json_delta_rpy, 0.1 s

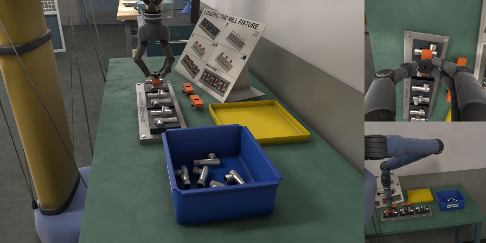R 407 -193 93, -1 0 -100, 98 21 0, 32, tips 0 -29 177, 15 25 178, -15 26 178. Base. Camera 485 -1256 456, 2 88 -47, 100 -2 0

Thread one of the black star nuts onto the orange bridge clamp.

{"arm": {"position": {"x": 0.3, "y": -0.3, "z": 0.1}, "rotation": {"roll": 0.0, "pitch": 0.0, "yaw": 6.6}, "grip": 0.26, "thumb": {"thumb_x": 0.0, "thumb_y": -2.0, "thumb_z": 0.1}, "index": {"index_x": 0.0, "index_y": 3.5, "index_z": 0.0}, "middle": {"middle_x": 0.0, "middle_y": 2.5, "middle_z": 0.0}}}
